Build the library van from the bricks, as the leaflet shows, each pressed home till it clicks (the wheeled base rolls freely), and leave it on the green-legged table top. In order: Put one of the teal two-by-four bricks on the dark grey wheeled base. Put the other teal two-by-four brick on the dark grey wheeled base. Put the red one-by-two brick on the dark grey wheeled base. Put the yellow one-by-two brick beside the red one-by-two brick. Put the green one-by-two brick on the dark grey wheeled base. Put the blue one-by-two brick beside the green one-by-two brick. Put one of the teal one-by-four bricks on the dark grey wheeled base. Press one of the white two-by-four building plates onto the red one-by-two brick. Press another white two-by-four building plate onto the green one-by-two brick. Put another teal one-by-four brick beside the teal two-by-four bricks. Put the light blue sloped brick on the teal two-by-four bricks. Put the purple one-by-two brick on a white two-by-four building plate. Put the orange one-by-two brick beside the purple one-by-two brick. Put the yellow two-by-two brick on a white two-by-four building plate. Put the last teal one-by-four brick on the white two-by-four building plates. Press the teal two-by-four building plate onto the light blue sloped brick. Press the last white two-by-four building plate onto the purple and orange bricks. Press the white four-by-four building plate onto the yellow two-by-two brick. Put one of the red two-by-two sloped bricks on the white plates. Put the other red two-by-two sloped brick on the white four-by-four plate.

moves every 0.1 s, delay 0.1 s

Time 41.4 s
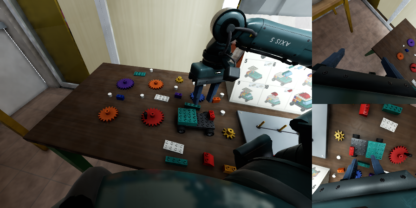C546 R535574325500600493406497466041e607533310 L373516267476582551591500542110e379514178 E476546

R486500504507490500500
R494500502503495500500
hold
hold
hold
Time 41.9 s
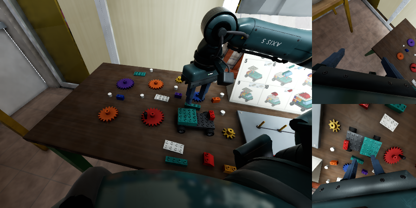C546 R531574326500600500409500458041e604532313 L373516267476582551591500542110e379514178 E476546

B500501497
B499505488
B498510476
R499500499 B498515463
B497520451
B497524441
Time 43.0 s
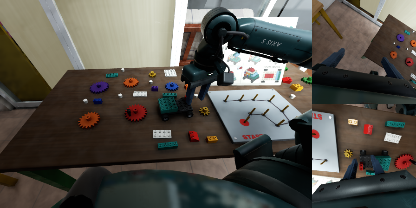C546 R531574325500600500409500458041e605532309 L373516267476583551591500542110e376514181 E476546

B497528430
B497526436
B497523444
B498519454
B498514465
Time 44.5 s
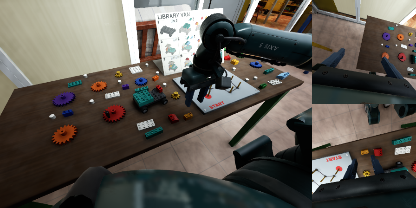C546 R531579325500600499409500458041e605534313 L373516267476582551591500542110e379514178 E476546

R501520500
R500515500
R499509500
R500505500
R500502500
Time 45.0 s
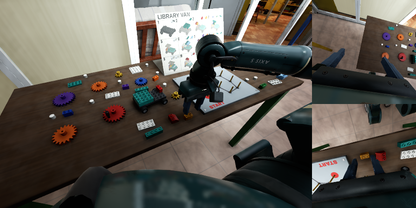C546 R531587325500600500409500458041e605536312 L373516267476582551591500542110e379514178 E476546

hold
hold
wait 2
R499509500501499500500
R498519500
R499520500
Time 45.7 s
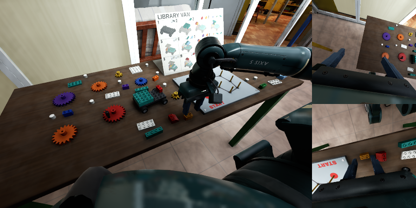C546 R531590325500600500410500457041e605537313 L373516267476582551591500542110e379514178 E476546

R500516500
R500511500
R500507500
hold
hold
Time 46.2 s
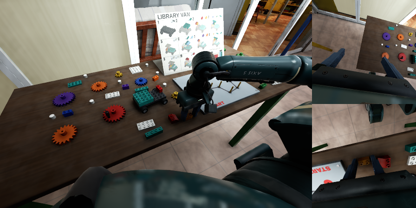C546 R530597325500600500410500457041e605539313 L373516267476582551591500542110e379514178 E476546

R500500500500500500479
hold
hold
hold
hold
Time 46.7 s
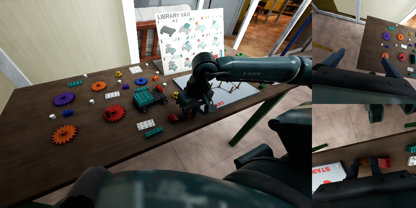C546 R531597325500600500410500457031e605539313 L373516267476582551591500542110e379514178 E476546

hold
R500490500
R499480500500501500500
R497477502500507500500
R496478504500513500500
R494479506499517500500
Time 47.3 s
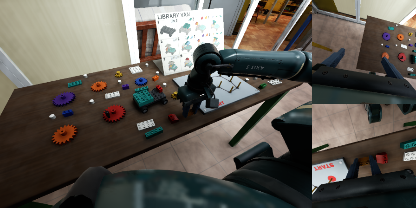C546 R530589326500600500407500463031e604537314 L373516267476582551591500542110e379514178 E476546

R492481508500518500500e491491508
R489484510500518500500
R488486511500518500500
R487489513500519500500
R485493514500519500500
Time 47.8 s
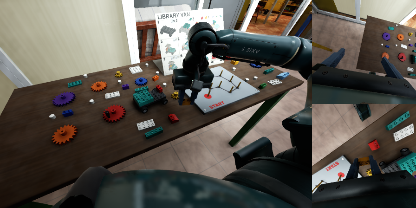C546 R524580331500600500400500497031e597533319 L373516267476582551591500542110e379514178 E476546

R485496515500518500500
R485498515500518501500
R484499515500518501500
R484500515500518500500
R484500515501519500500
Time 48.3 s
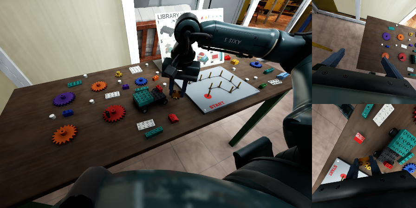C546 R516578339500600500405500531031e588533325 L373516267476582551591500542110e379514178 E476546

R485500515501519500500
R485500515500518500500e484496508
R484500515500518500500e482494508
R484500516500518501500
R484500516501518501500
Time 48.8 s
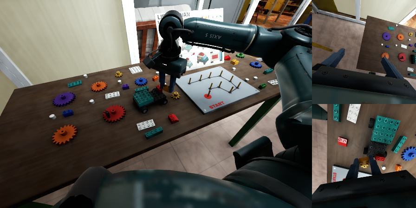C546 R507578347501600500422501562031e579531330 L373516267476582551591500542110e379514178 E476546

R484500515501518500500
R484501514500518500500
R486503514500515500500
R489505512500511500500
R493505507500506500500
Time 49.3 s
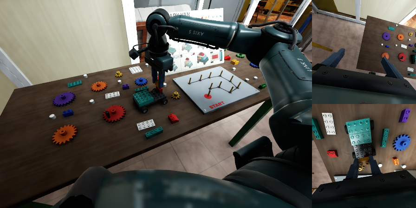C546 R499579355500600500445500583031e570531333 L373516267476582551591500542110e379514178 E476546

R497504502
R500502500
hold
hold
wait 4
R499506500
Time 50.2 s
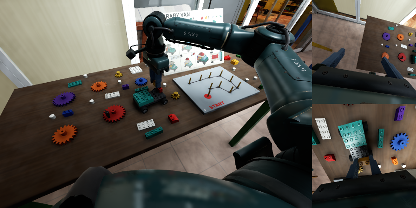C546 R498581356500600500448500585031e569531333 L373516267476582551591500542110e379514178 E476546

R498512501
R498513501
R499510501
R501509500
R501508501
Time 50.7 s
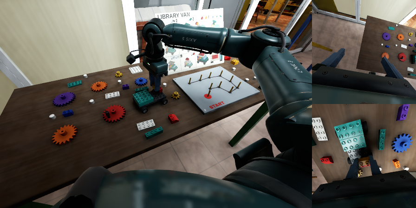C546 R497586357500600500448500585031e569534333 L373516267476582551591500542110e379514178 E476546

R501506501
R500504500
R501502499
R501501498
hold
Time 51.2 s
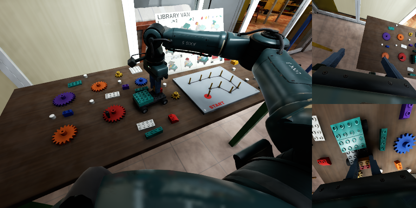C546 R498588357500600500448500585031e569535333 L373516267476582551591500542110e379514178 E476546

R500502500
R500506500
R500509500
R500508500
hold
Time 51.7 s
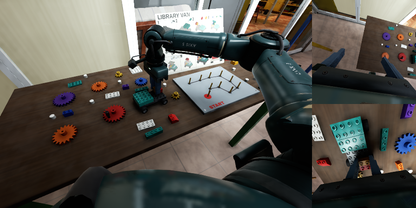C546 R498589357500600500448500585031e569535334 L373516267476582551591500542110e379514178 E476546

R500504501
R500501501
R500500501
hold
hold
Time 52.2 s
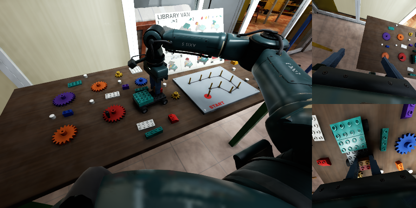C546 R498589357501600500448501585031e569535333 L373516267476582551591500542110e379514178 E476546

hold
R500500500500500500510
R500500500500500500506
hold
hold
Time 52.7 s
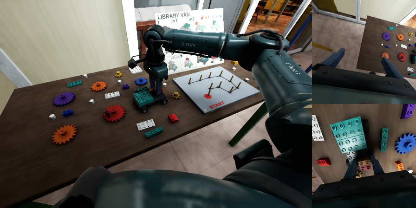C546 R498589357501600500448501585037e569535333 L373516267476582551591500542110e379514178 E476546

R500498500
R500489500
R503479500500501500500
R518482502500506500500
R535491504500511500500
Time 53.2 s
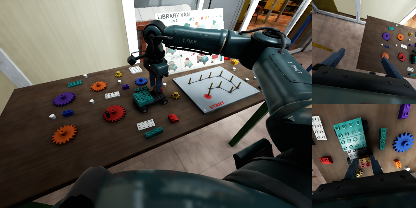C546 R499583357500600500449500586037e572533332 L373516267476582551591500542110e379514178 E476546

R546498506500515500500
R550499506500518500504
R552500506500519500500
R552500506500518500500e537500478
R552500506500518500500e534500477
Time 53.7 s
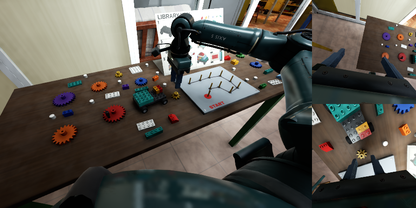C546 R525582360500600500478500598041e592534323 L373516267476582551591500542110e379514178 E476546

R551500506500518500500e530501477
R552501506500519499500e527502477
R552500507500519499500
R552500507500518500500
R551500506500518500500
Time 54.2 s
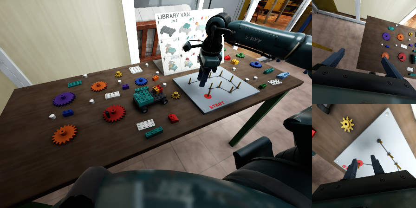C546 R553582364500600500513500599041e607535310 L373516267476582551591500542110e379514178 E476546

R551500506500518500500
R551500506500518500500
R552500506500518500500
R551500506500519499500
R551500506500519499500
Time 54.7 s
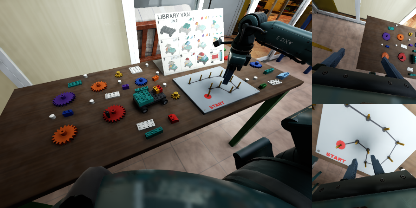C546 R581582368500600500546500589041e615536300 L373516267476582551591500542110e379514178 E476546

R551500506500518500500
R551500506500518500500
R551500506500518500500
R551501506500518500500
R551501506501518499500
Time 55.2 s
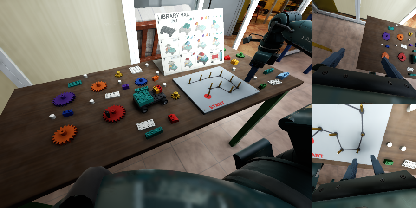C546 R609582371499600500573501568041e617536297 L373516267476582551591500542110e379514178 E476546

R547502506501517499500
R541505505500515500500
R529510504500511500500
R518513503500507499500
R508510502
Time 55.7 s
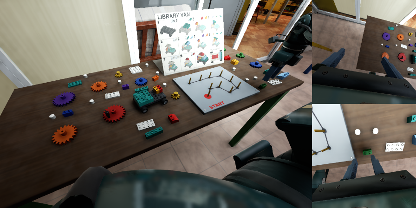C546 R630585374499600500589501546041e614537301 L373516267476582551591500542110e379514178 E476546

R502506501
hold
hold
hold
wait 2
R499509501
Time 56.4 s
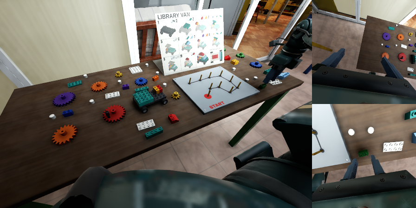C546 R632588374500600500590500544041e614537301 L373516267476582551591500542110e379514178 E476546

R499518502500499500500
R499520502
R500517501
R500511500
R500506500
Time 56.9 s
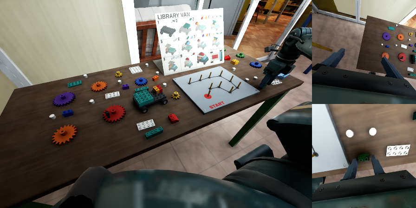C546 R631596375500600500589500545041e614538302 L373516267476582551591500542110e379514178 E476546

R500503500
hold
hold
R500499500500500499479
hold
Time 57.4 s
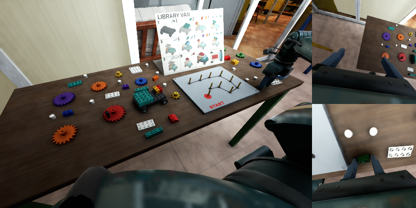C546 R631597375500600500589500545041e614538302 L373516267476582551591500542110e379514178 E476546

hold
hold
hold
hold
R500491500
R499480499500499500500
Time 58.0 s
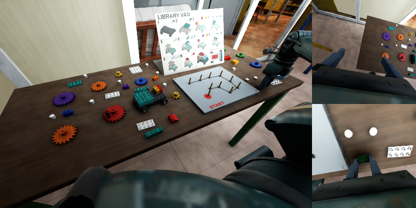C546 R631596375501600500589499545031e614538302 L373516267476582551591500542110e379514178 E476546

R492469498500494501500
R482464497500489500500
R467468496500485500500
R455477494500482500500
R448489493500482500500
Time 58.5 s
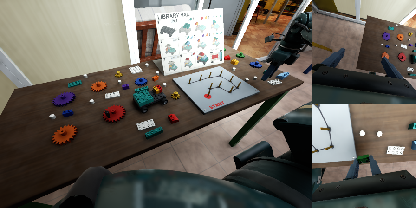C546 R621580374501600501579499561031e616536298 L373516267476582551591500542110e379514178 E476546

R446497492499482500500
R445500492499482501500
R443501492499482501500
R443501492500482501500
R444501492500481501500
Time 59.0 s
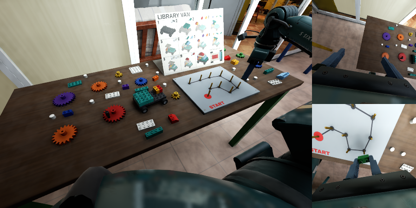C546 R591578369501600500554499584031e616536299 L373516267476582551591500542110e379514178 E476546

R445500493499481500500
R445500493499482500500e487497518 Le500500500
R444500492500482501500
R444499492500482501500
R445500493500482500500
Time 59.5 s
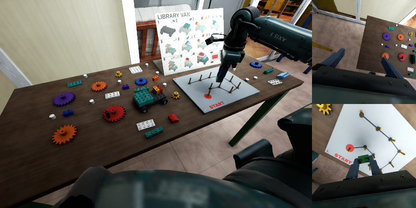C546 R561578364500600500522500598031e608536309 L373516267476582551591500542110e379514178 E476546

R445500493500482500500
R444500492500482500500
R444500492500482501500
R445500492500482501500
R445500492500482500500e463497524
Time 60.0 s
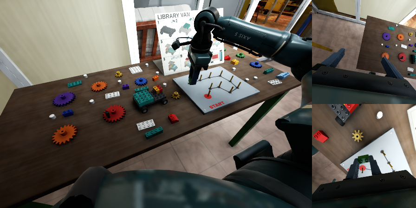C546 R531578359500600500488500599031e593536323 L373516267476582551591500542110e379514178 E476546

R444500493500482500500e459494523
R445500493500482501500e459497520
R449500493500483501500
R454501493500485500500
R464503494500489500500
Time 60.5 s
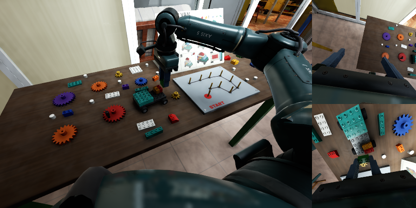C546 R502578355500600500456500590031e570534333 L373516267476582551591500542110e379514178 E476546

R475505496500493500500
R488505499
R497504500
R500502500500500501500
hold
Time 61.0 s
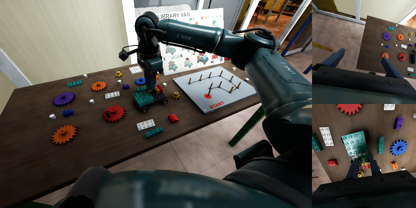C546 R492581353500600500448500586031e565535334 L373516267476582551591500542110e379514178 E476546

hold
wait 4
R500505501
R500510501
R500512501
R500510500
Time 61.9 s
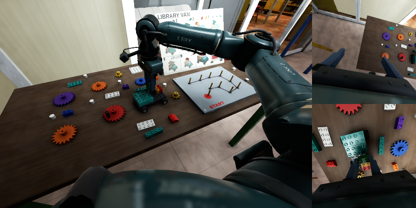C546 R492583354500600500448500586031e565537334 L373516267476582551591500542110e379514178 E476546

R499509500
R499508499
R499506499
R500504500
R500502499
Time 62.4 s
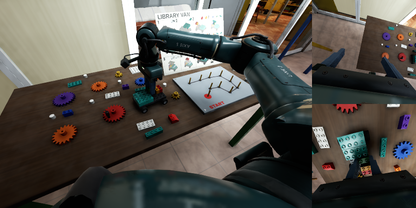C546 R492587353500600500448500586031e565539334 L373516267476582551591500542110e379514178 E476546

R501501498
R501501499
R500502500
R499506501
R499508501
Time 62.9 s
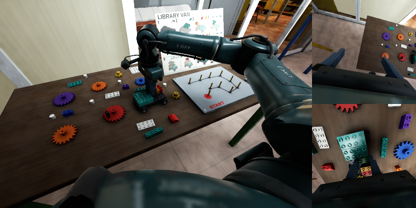C546 R492588353500600500448500586031e565539334 L373516267476582551591500542110e379514178 E476546

R500507501
hold
R500503501
R500500501
hold
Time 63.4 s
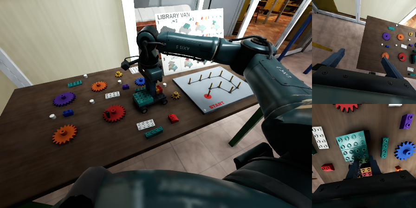C546 R492589353500600500448500586031e565539334 L373516267476582551591500542110e379514178 E476546

hold
hold
hold
R499499500500500500510
R499499500500500500506
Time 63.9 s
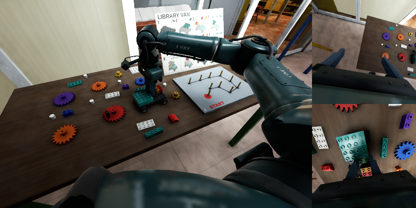C546 R492589353500600500448500586031e565539334 L373516267476582551591500542110e379514178 E476546

hold
R500493500
R500483500
R491482497502496501500
R476489493503489501500
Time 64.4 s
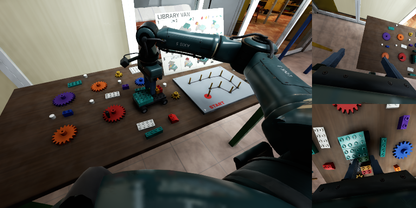C546 R492584353499600500448499585037e564537334 L373516267476582551591500542110e379514178 E476546

R466495491504484501500
R464498491505483501504
R464500491505482501500
R464500490505482500500
R464500490505482500500
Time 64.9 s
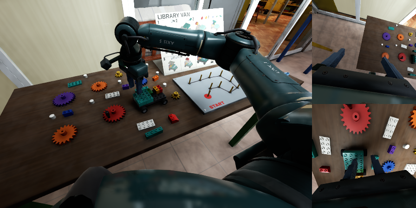C546 R474582348496600508425492565041e548536336 L373516267476582551591500542110e379514178 E476546

R464500490505482500500
R463500491506482500500
R463500490506482500500
R464500490506482499500
R464500491506482499500
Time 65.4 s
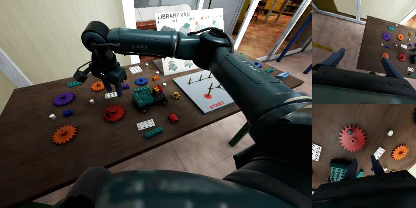C546 R454582343493598516407488535041e531534333 L373516267476582551591500542110e379514178 E476546

R464499490506482499500
R464499490506482498500
R464500490506482498500
R464500490507482498500
R464499491507482497500
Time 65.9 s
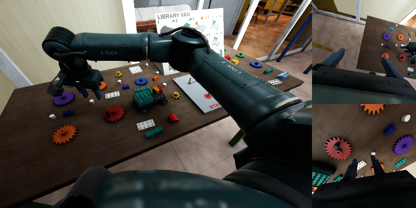C546 R434582337489596524401489500041e513532327 L373516267476582551591500542110e379514178 E476546

R464499490507483497500
R464501490507483497500
R464502490507483497500
R470506492506486497500
R479511494504490498500
